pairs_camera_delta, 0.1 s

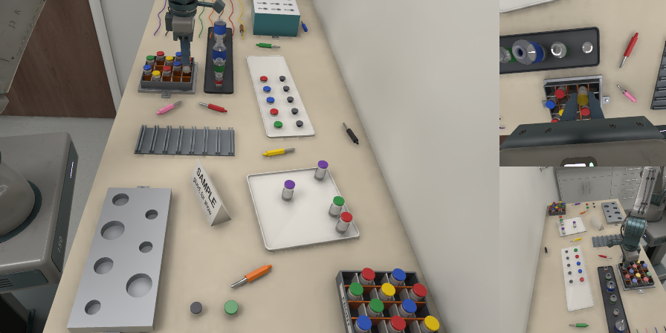R -171 -294 962, -8 69 72, 5 72 -69, 20. Camera 587, 7 -69 -72

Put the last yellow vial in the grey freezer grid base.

position x=+0 y=+2 z=+1 grip=-4
